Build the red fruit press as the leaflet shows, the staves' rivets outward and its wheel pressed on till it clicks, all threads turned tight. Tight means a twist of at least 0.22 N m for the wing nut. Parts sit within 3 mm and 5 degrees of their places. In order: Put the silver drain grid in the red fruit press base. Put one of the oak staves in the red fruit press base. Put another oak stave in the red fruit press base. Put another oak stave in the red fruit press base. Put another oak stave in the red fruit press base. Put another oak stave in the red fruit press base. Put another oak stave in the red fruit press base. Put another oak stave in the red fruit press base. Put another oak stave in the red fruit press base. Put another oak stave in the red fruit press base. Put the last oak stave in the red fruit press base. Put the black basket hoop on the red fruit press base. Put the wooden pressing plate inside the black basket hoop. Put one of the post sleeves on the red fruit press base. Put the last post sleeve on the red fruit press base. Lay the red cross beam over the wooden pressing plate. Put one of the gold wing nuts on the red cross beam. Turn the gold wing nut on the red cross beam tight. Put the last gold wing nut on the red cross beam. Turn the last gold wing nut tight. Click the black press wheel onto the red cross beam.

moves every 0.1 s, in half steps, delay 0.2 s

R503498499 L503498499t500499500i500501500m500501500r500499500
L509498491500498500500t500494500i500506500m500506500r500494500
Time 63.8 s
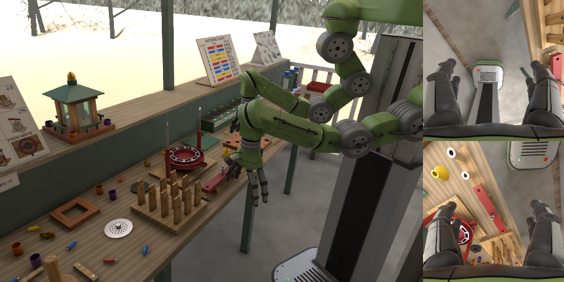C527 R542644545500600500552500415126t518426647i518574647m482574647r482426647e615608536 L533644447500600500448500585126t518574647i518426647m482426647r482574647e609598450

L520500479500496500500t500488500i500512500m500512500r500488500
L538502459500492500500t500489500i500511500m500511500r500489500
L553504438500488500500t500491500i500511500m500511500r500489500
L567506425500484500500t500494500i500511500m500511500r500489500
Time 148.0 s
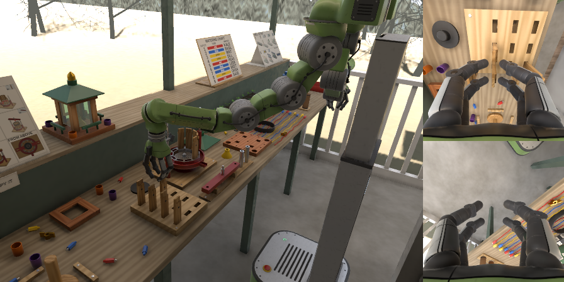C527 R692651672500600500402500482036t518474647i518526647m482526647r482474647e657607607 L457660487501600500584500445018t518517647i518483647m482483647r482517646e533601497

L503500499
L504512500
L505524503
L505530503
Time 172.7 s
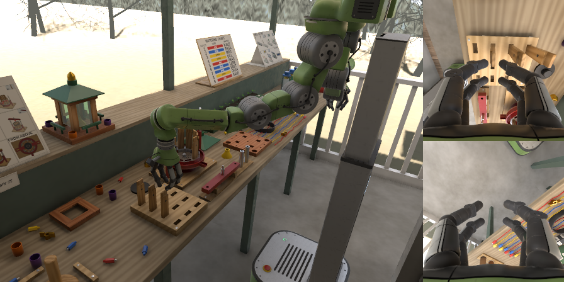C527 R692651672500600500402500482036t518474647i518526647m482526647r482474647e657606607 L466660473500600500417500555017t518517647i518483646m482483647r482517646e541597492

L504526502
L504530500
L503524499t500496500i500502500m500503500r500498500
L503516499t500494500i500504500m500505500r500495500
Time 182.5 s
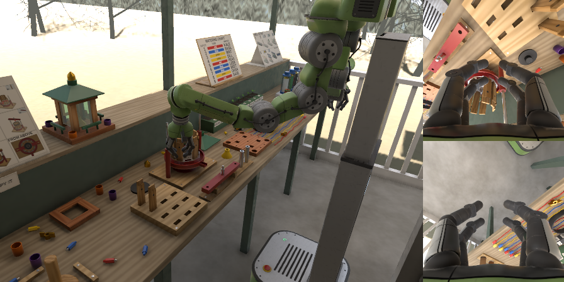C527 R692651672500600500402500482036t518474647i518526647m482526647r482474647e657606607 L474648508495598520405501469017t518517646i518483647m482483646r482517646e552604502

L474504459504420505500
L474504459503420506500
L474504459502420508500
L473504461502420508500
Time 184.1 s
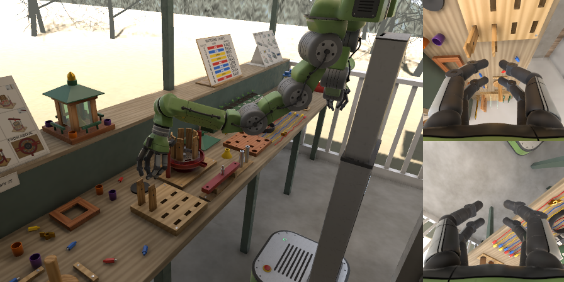C527 R692651672500600500402500482036t518474647i518526647m482526647r482474647e657606607 L449655475477591466582499442017t518517646i518483647m482483646r482517646e540606501

L504518497500498500500
hold
hold
hold
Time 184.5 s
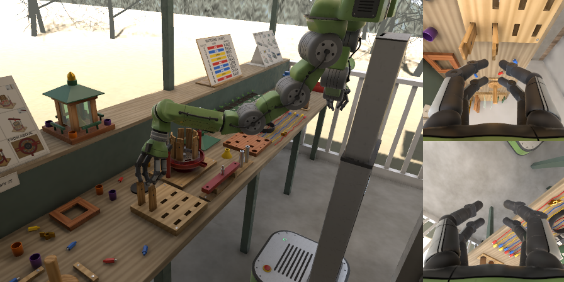C527 R692651672500600500402500482036t518474647i518526647m482526647r482474647e657606607 L449659475478591465584499445017t518517646i518483647m482483646r482517646e540606501

hold
L502512501
L504526502502502501500
L504532502
L502524501
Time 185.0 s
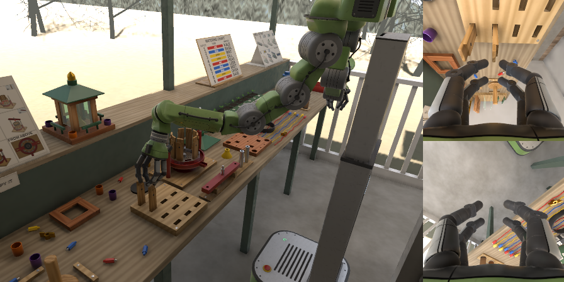C527 R692651672500600500402500482036t518474647i518526647m482526647r482474647e657607607 L449661475478591466584499445017t518517646i518483647m482483646r482517646e540606501

L500514500
L501504498
hold
Lt500498500i500503500m500502500r500498500
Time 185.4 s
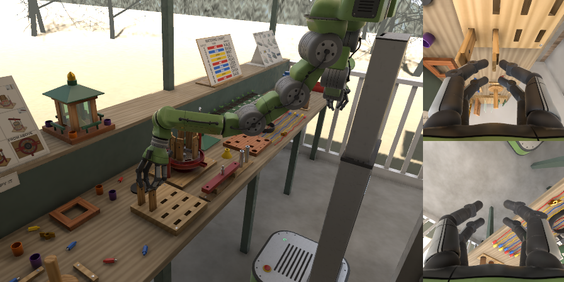C527 R692651672500600500402500482036t518474647i518526647m482526647r482474647e657607607 L449665475478591466583500445017t518517646i518483647m482483646r482517646e540607501

Lt500496500i500505500m500504500r500496500
Lt500496500i500505500m500504500r500496500
Lt500496500i500505500m500504500r500496500
Lt500496500i500505500m500504500r500496500
Lt500496500i500505500m500504500r500496500
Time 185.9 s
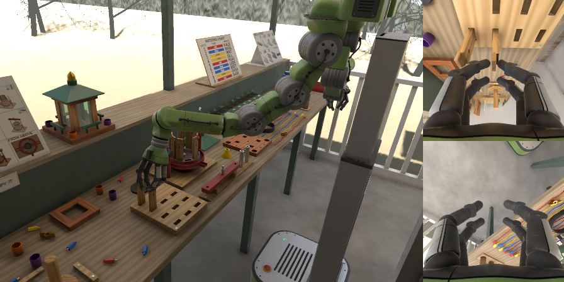C527 R692651672500600500402500482036t518474647i518526647m482526647r482474647e657607607 L449665475477591466583500445009t518513646i518488647m482486646r482513646e541607501

Lt500501500i500501500m500505500r500496500
Lt500501500m500505500r500496500
Lm500505500r500495500
Lt500499500i500503499m500501500r500499500
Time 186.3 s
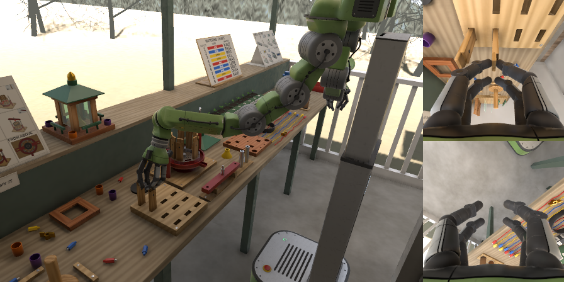C527 R692651672500600500402500482036t518474647i518526647m482526647r482474647e657607607 L449665475477591466583500445005t518511647i518490647m482491646r482509646e541607501

Lt500495498i500508497m500505497r500495497
Lt500492497i500513495m500510495r500490495
L503496499t500490496i500514494m500512494r500488494
L503482499
L502462501
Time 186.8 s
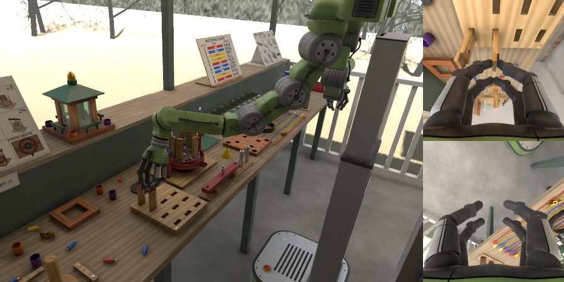C527 R692651672500600500402500482036t518474647i518526647m482526647r482474647e657607607 L449665475477591466583500445002t518511646i518492647m482494646r482506646e541607501

L504438505
L511426510500504500500
L524432528500510500500
L539450550500514500500
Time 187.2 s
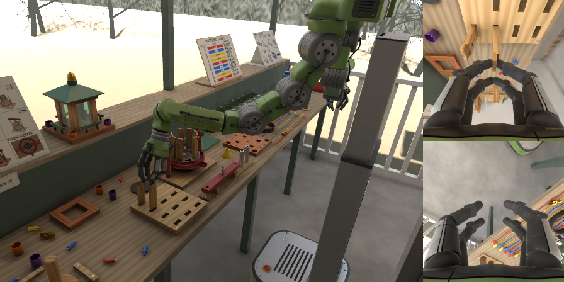C527 R692651672500600500402500482036t518474647i518526647m482526647r482474647e657607607 L450656476477591466583500444002t518510646i518492647m482494646r482506646e541607502

L554466574500520500500
L564476588501526498500
L567482596499528497500
L562482601499528497500
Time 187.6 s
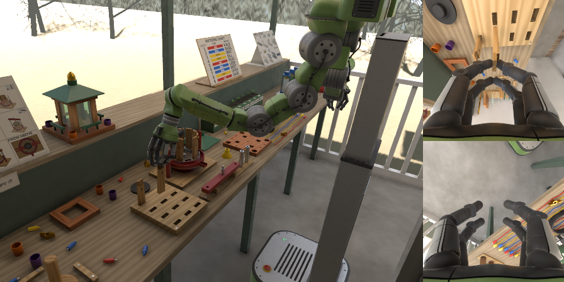C527 R692651672500600500402500482036t518474647i518526647m482526647r482474647e657607607 L458646488472591470576501434002t518510646i518492647m482494646r482506646e548609505

L556482604501528498500
L548482607501530498500
L540482607501530498500
L532482610501528498500
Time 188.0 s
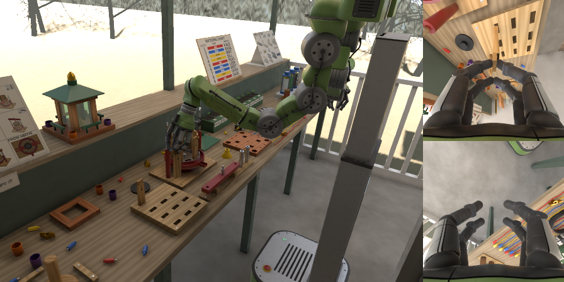C527 R693651672500600500402500482036t518474647i518526647m482526647r482474647e657607607 L470642509467591475561501420002t518510646i518492647m482494646r482506646e560613510

L528484605501526498500
L525486599501524498500
L520494578500520500500
L514502555502516501500
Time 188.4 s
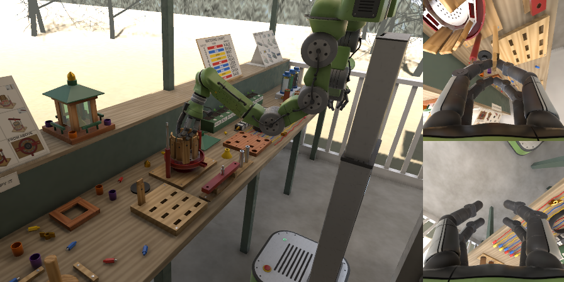C527 R692651672500600500402500482036t518474647i518526647m482526647r482474647e657607607 L477639532463591482544500410002t518510646i518492647m482494646r482506646e564613515

L508516527
L504526509
L502520501
hold
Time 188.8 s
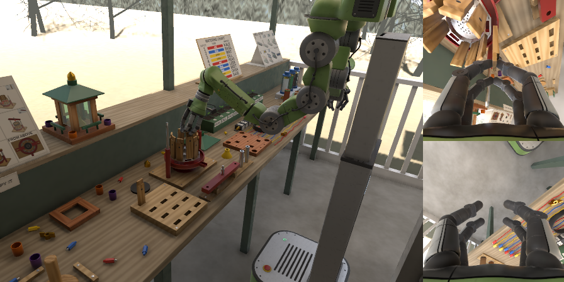C527 R693651672500600500402500482036t518474647i518526647m482526647r482474647e657607607 L479640542461591485536500407002t518510646i518492647m482494646r482506646e566613518

hold
hold
hold
L497500510500502500500
L493502521
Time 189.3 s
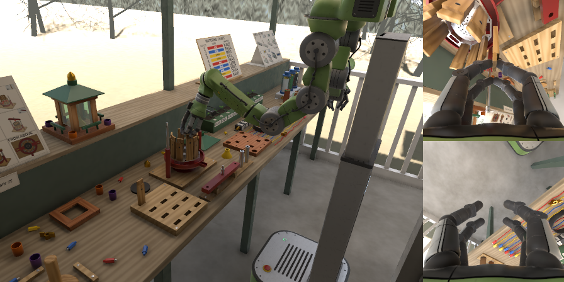C527 R692651672500600500402500482036t518474647i518526647m482526647r482474647e657607607 L479642543461591486536500407002t518510646i518492647m482494646r482506646e566614518

L493506526
L493510521
L496514512
L501514503500500500500
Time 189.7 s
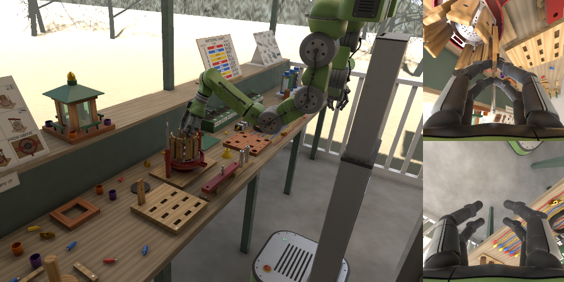C527 R693651672500600500402500482036t518474647i518526647m482526647r482474647e657607607 L478643546462591486535500406002t518510646i518492647m482494646r482506646e565614520

L504514497
L502512496
hold
L499502497
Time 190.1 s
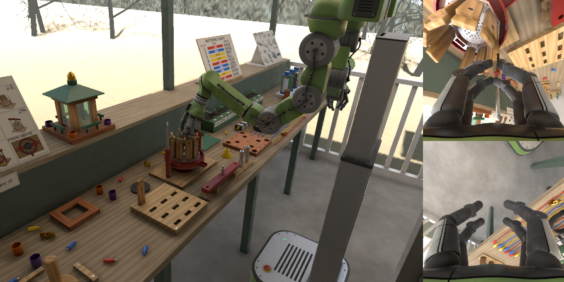C527 R693651672500600500402500482036t518474647i518526647m482526647r482474647e657607607 L478646548462591486535500406002t518510646i518492647m482494646r482506646e565615521

hold
hold
L502508496
L502516496
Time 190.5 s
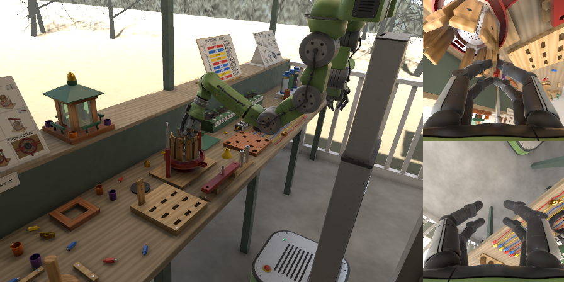C527 R693651672500600500402500482036t518474647i518526647m482526647r482474647e657607607 L477647548462591486535500406002t518510646i518492647m482494646r482506646e565615520

L502520496
L501516498t500493497i500510496m500509496r500492496
L501508498t500498499i500503499m500503499r500497499
L501502498t500501500i500499500m500499500r500501500
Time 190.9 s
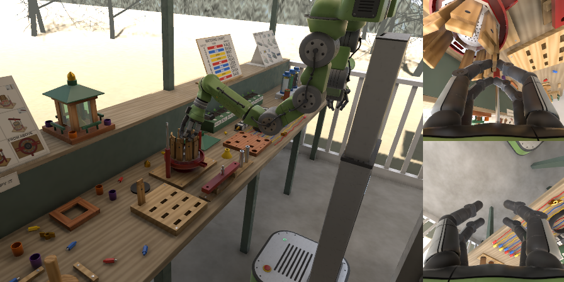C527 R693651672500600500402500482036t518474647i518526647m482526647r482474647e657607607 L478650548462591486535500406002t518510646i518492647m482494646r482506646e565615520

Lt500501500i500499500m500499500r500501500
Lt500502500i500498500m500498500r500502500
Lt500502500i500498500m500498500r500502500
Lt500504500i500494500m500493500r500506500
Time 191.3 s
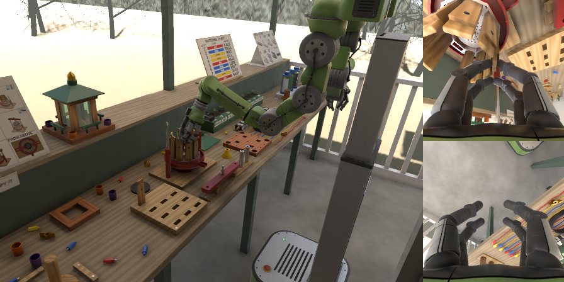C527 R693651672500600500402500482036t518474647i518526647m482526647r482474647e657607607 L478651548462591486535500406006t518512647i518490647m482493646r482508646e565616520

Lt500503500m500491500r500506500
Lt500501500m500493501
Lm500494502r500503501
L501498498m500495502
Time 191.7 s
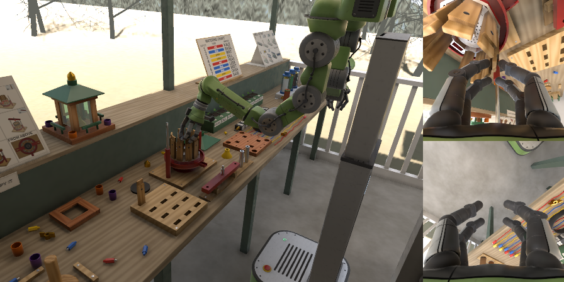C527 R692651672500600500402500482036t518474647i518526647m482526647r482474647e657607607 L477651548462591486535500406014t518516647i518486647m482489645r482512646e565616520

L501486498m500494502
L501472498
L501462494m500498501
L502462483500496500500t500501500i500499500m500500499r500502500
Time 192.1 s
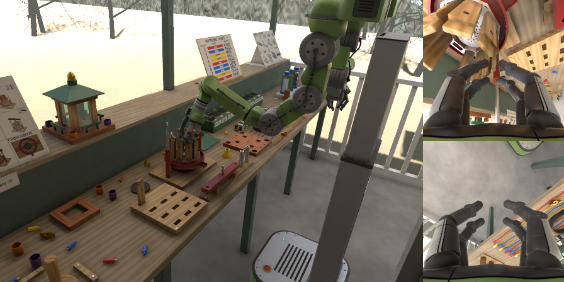C527 R692651672500600500402500482036t518474647i518526647m482526647r482474647e657607607 L478649548462591486535500406015t518515647i518484647m482483647r482515647e565615520

L504476463500490500500m500501499
L504496446500484500500t500501500
L503508422500478500500t500501500
L501514408500474500500
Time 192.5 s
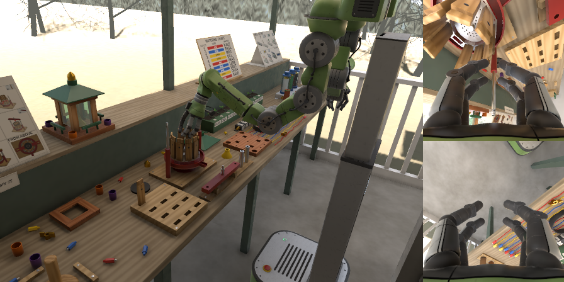C527 R693651672500600500402500482036t518474647i518526647m482526647r482474647e657607607 L478643545462591485538500407016t518516647i518484647m482482647r482516647e565614520

L492516400500470500500
L478518400498468499500
L464516406498468499500
L457516414500472500500
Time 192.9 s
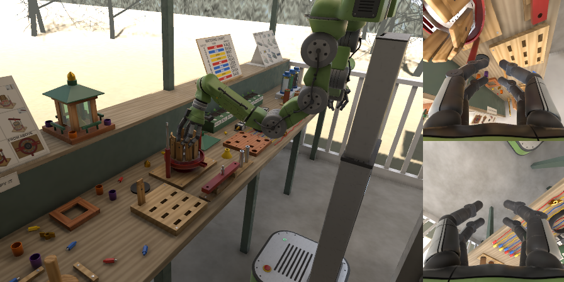C527 R693651672500600500402500482036t518474647i518526647m482526647r482474647e657606607 L478646527465591478554500416017t518517647i518483647m482483647r482517647e567616514

L460516431500476500500
L467518446500482500500
L481520467499490502500
L492522485499496502500
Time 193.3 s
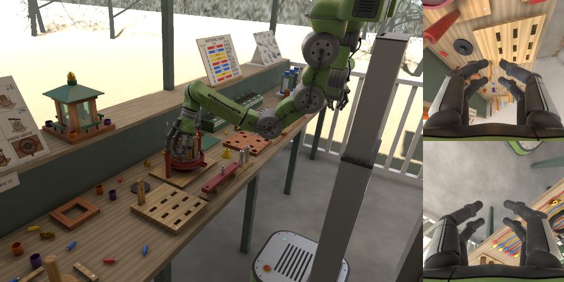C527 R692651672500600500402500482036t518474647i518526647m482526647r482474647e657607607 L470650509471592472570500429017t518517647i518483647m482483647r482517647e560615512

L500514496
hold
hold
hold
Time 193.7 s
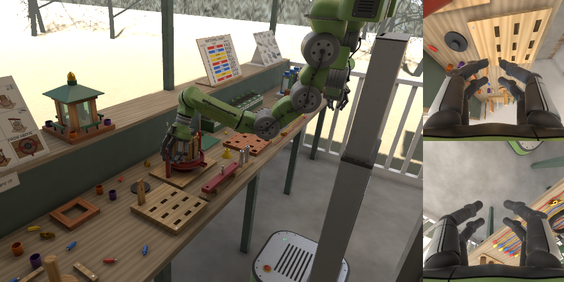C527 R692651672500600500402500482036t518474647i518526647m482526647r482474647e657607607 L467654505473591470573500432017t518517647i518483647m482483647r482517647e558615511

L501500498
B507507500
B518518500
B528529500
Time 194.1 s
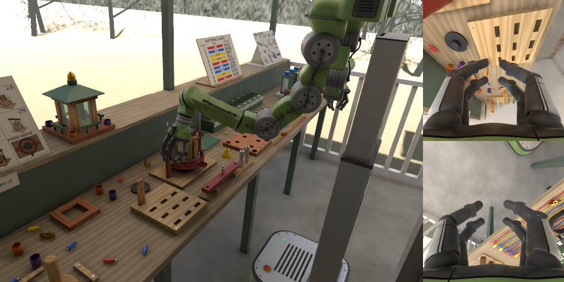C527 R692651672500600500402500482036t518474647i518526647m482526647r482474647e657607607 L467654505472591470573500432017t518517647i518483647m482483647r482517647e558615511

B533534500
B534535500
B528528500
B516517500
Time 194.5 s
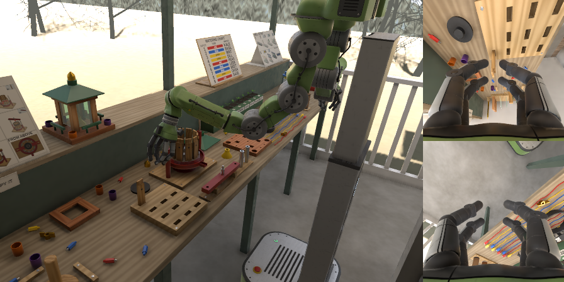C527 R673650668500600500402500482036t518474647i518526647m482526647r482474647e637607602 L447654500473591470573500432017t518517647i518483647m482483647r482517647e539615507

hold
hold
hold
hold
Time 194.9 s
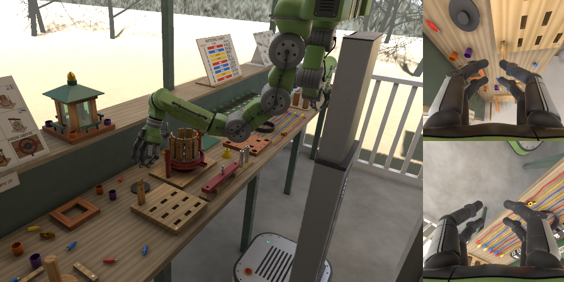C527 R668651667500600500402500482036t518474647i518526647m482526647r482474647e632606602 L442654499473591470573500432017t518517647i518483647m482483647r482517647e534615505

hold
hold
hold
hold
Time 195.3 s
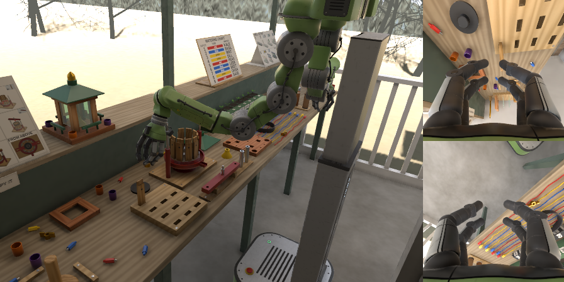C527 R669651667500600500402500482036t518474647i518526647m482526647r482474647e632607601 L443654500472591470573500432017t518517647i518483647m482483647r482517647e533615505

hold
hold
L499496486500496500500
L490498468500490500500
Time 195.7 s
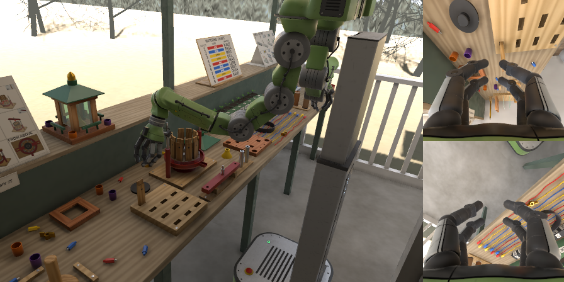C527 R668651667500600500402500482036t518474647i518526647m482526647r482474647e632607601 L442654499472591470573500432017t518517647i518483647m482483647r482517647e533615505

L482498445500484500500
L479496432500480500500
L484502440500482500500
L490510454499488502500
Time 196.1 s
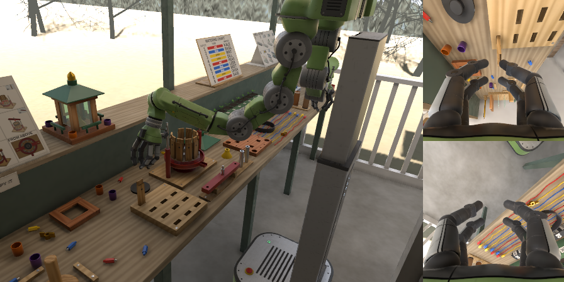C527 R668651667500600500402500482036t518474647i518526647m482526647r482474647e632607601 L440653492475591468579500438017t518517647i518483647m482483647r482517647e531614504

L498522474499492502500
L499524488
L501518498
hold
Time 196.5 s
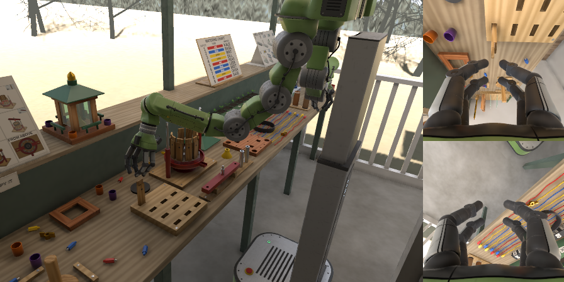C527 R668651667500600500402500482036t518474647i518526647m482526647r482474647e632606601 L438657483478591466584500445017t518517647i518483647m482483647r482517647e528613501

hold
hold
L499512497
L496526498502502501500
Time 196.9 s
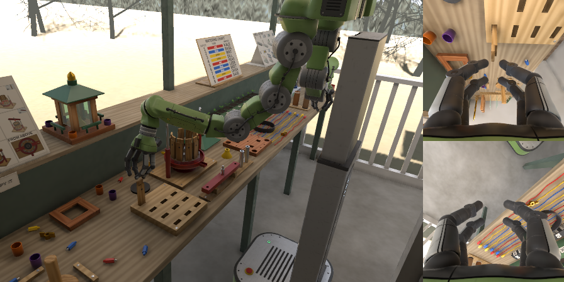C527 R668651667500600500402500482036t518474647i518526647m482526647r482474647e632607601 L438658483478591465584500445017t518517647i518483647m482483647r482517647e528614501

L498532499
L501528498t500497500i500504500m500503500r500496500
L501516498t500495500i500506500m500505500r500494500
L501506498500500500500t500495500i500506500
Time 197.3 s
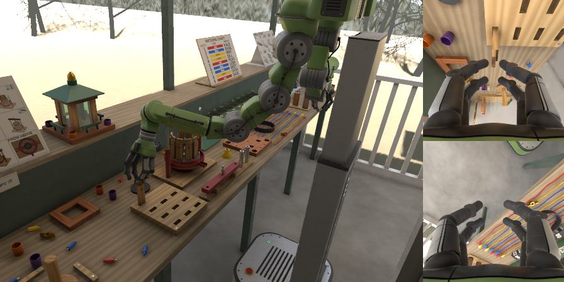C527 R668651667500600500402500482036t518474647i518526647m482526647r482474647e632607601 L437663483477591466583500445017t518517647i518484647m482483647r482517647e528614501

Lt500495500i500506500m500505500r500494500
L503498499t500495500i500506500m500505500r500494500
Lt500495500i500504500m500505500r500494500
Lt500500499i500501499m500505500r500495500
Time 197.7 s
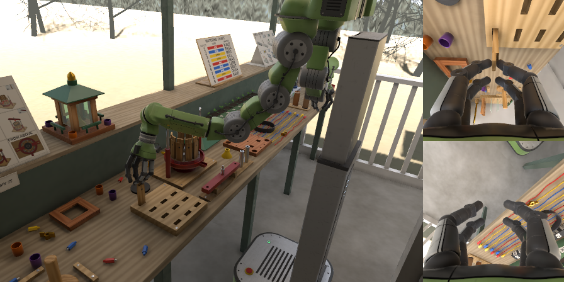C527 R668651667500600500402500482036t518474647i518526647m482526647r482474647e632607601 L437665483477591466583500445005t518511647i518490647m482488647r482510647e528615501

Lm500505500
Lt500494498i500509496m500504498r500495497
Lt500490497i500513495m500508496r500490495
L501496498t500487495i500517493m500512493r500486492
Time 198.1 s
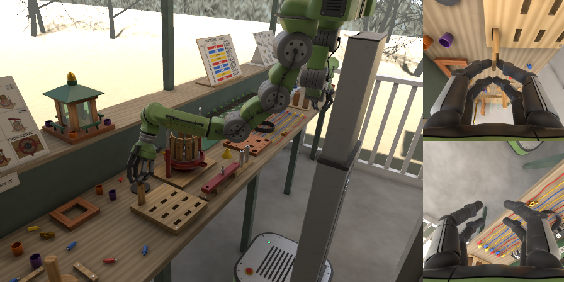C527 R668651667500600500402500482036t518474647i518526647m482526647r482474647e632607601 L437665483477591466583500445004t518511647i518491647m482493647r482506647e528615501

L501482498r500487493
L503464499t500489495
L501442503500502500500r500488494
L501426507500508500500
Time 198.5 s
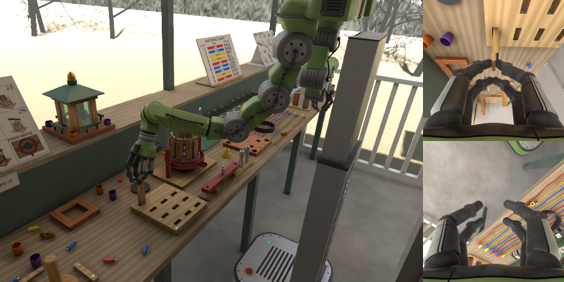C527 R668651667500600500402500482036t518474647i518526647m482526647r482474647e632607601 L437662483477591466583500445002t518509647i518491647m482493646r482504646e528614501

L501430523500522500500
L504448539500538500500
L503464558501554498500
L503472572501568498500
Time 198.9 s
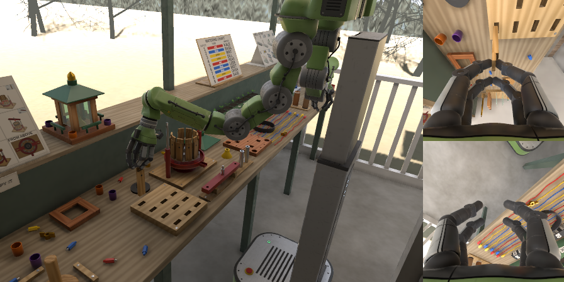C527 R668651667500600500402500482036t518474647i518526647m482526647r482474647e632607601 L437648488472591470574501432002t518509647i518491647m482493646r482504646e529613502

L503476581500576500500
L502476582500578500500
L503476583500580500500
L502476582500580500500
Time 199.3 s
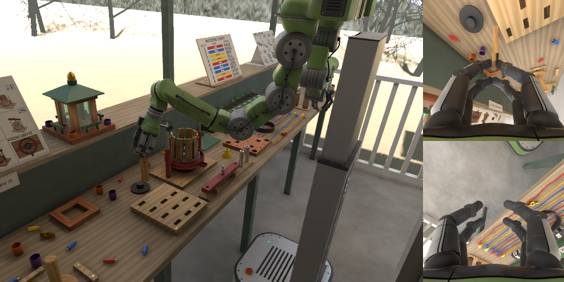C527 R668651667500600500402500482036t518474647i518526647m482526647r482474647e632607601 L437643503462591485537500407002t518509647i518491647m482493646r482504646e532613503

L502476582502580501500
L500476581503580499500
L500476581503580499500
L499476583500582500500
